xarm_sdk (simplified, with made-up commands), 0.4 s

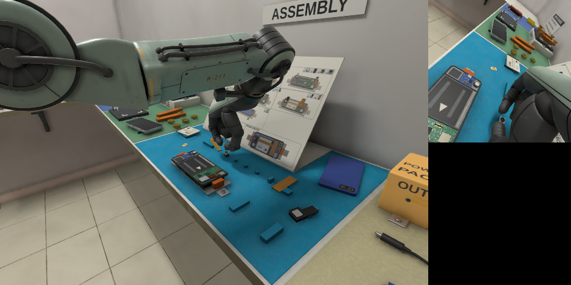R 565 212 44, -1 0 -100, -16 99 0, 6, tips 22 38 129, 24 75 131, 8 52 90, -13 48 80. Camera 374 -263 301, 29 86 -43, 94 -34 -4
arm.set_servo_cartesian([565.5, 212.2, 44.0, -179.8, -0.4, -170.5])
arm.set_gripper_position(46)
arm.move_thumb(22.0, 38.3, 128.8)
arm.move_index(23.8, 74.9, 130.8)
arm.move_middle(8.3, 52.2, 89.7)
arm.move_ring(-13.4, 48.4, 79.8)

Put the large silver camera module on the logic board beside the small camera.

arm.set_servo_cartesian([583.7, 243.0, 35.1, -180.2, 0.1, -170.2])
arm.set_gripper_position(42)
arm.move_thumb(22.1, 38.8, 129.2)
arm.move_index(23.8, 73.9, 130.8)
arm.move_middle(8.2, 52.2, 89.9)
arm.move_ring(-13.4, 48.4, 80.0)
